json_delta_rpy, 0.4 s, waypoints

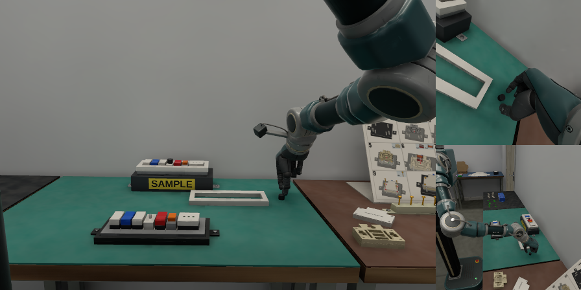R 567 -369 36, -1 1 -100, 100 1 -1, 16, tips 15 25 124, 15 68 125, 6 44 74, -10 40 66, -21 39 60. Base. Camera -224 -176 309, 98 -1 -19, -1 -100 2

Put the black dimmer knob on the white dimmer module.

{"arm": {"position": {"x": 5.2, "y": 1.5, "z": -20.9}, "rotation": {"roll": -0.6, "pitch": -0.3, "yaw": -0.5}, "thumb": {"thumb_x": -0.2, "thumb_y": -0.1, "thumb_z": 0.0}, "index": {"index_x": -0.3, "index_y": -0.1, "index_z": 0.0}, "middle": {"middle_x": -0.1, "middle_y": 0.1, "middle_z": 0.8}, "ring": {"ring_x": -0.1, "ring_y": 0.1, "ring_z": 0.1}, "little": {"little_x": 0.7, "little_y": 0.0, "little_z": 0.4}}, "base": {"forward": -0.1, "left": 0.0, "turn_left": 0.0}}
